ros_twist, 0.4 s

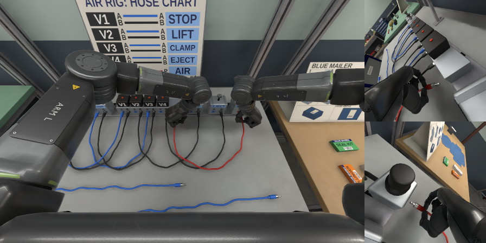R 432 -279 894, -3 17 -98, -3 -98 -17, 0, tips 18 37 107, 20 53 108, 7 45 62, -10 43 55, -22 43 50. L 433 22 896, -4 -11 -99, 2 -99 11, 0, tips 14 -42 106, 20 -57 108, 6 -45 62, -10 -43 55, -22 -42 50. Base. Head 0 54. Camera 71 -2 1424, 58 0 -82, 0 -100 0

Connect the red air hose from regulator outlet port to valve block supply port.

right_twist: {linear: {x: -0.001, y: 0.000, z: -0.001}, angular: {x: 0.00, y: 0.00, z: 0.00}}
right_gripper: {position: 0.000}
right_thumb: {thumb_x: 0.000, thumb_y: 0.000, thumb_z: 0.000}
right_index: {index_x: 0.000, index_y: 0.000, index_z: 0.000}
right_middle: {middle_x: 0.000, middle_y: 0.000, middle_z: 0.000}
right_ring: {ring_x: 0.000, ring_y: 0.000, ring_z: 0.000}
right_little: {little_x: 0.000, little_y: 0.000, little_z: 0.000}
left_twist: {linear: {x: 0.000, y: 0.002, z: -0.003}, angular: {x: 0.00, y: 0.00, z: 0.00}}
left_gripper: {position: 0.000}
left_thumb: {thumb_x: 0.000, thumb_y: 0.000, thumb_z: 0.000}
left_index: {index_x: 0.000, index_y: 0.000, index_z: 0.000}
left_middle: {middle_x: 0.000, middle_y: 0.000, middle_z: 0.003}
left_ring: {ring_x: 0.000, ring_y: 0.000, ring_z: 0.000}
left_little: {little_x: 0.000, little_y: 0.000, little_z: 0.000}
cmd_vel: {linear: {x: 0.000, y: 0.000}, angular: {z: 0.000}}
head: {pan: 0.00, tilt: 0.00}
